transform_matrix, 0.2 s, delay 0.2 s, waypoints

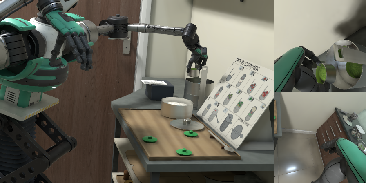R 327 -335 311, -1 0 -100, 98 -18 -1, 96, tips 15 -12 123, 21 106 124, 4 106 125, -13 107 122, -28 104 102. L 518 602 169, -31 31 -90, -63 -78 -5, 30, tips 15 -15 124, 15 -77 125, 6 -45 63, -10 -43 56, -22 -42 51. Base. Camera 838 -1458 535, -26 94 -23, 95 29 8
right matrix: 0.180 0.984 -0.012 0.327 0.984 -0.180 0.004 -0.335 0.002 -0.012 -1.000 0.311; gripper: 0.096; thumb: 0.015 -0.012 0.123; index: 0.021 0.106 0.124; middle: 0.004 0.106 0.125; ring: -0.013 0.107 0.122; little: -0.028 0.104 0.102
left matrix: 0.716 -0.628 -0.305 0.518 -0.551 -0.777 0.306 0.602 -0.429 -0.051 -0.902 0.169; gripper: 0.030; thumb: 0.015 -0.015 0.124; index: 0.015 -0.077 0.125; middle: 0.006 -0.045 0.063; ring: -0.010 -0.043 0.056; little: -0.022 -0.042 0.051
base: 0.000 0.000 0.000

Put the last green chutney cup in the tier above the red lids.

right matrix: 0.180 0.984 -0.012 0.327 0.984 -0.180 0.004 -0.334 0.002 -0.012 -1.000 0.311
left matrix: 0.713 -0.632 -0.304 0.529 -0.556 -0.773 0.305 0.610 -0.428 -0.048 -0.903 0.142; gripper: 0.015; thumb: 0.016 -0.031 0.122; index: 0.016 -0.062 0.123; middle: 0.006 -0.044 0.064
base: 0.000 0.000 0.001
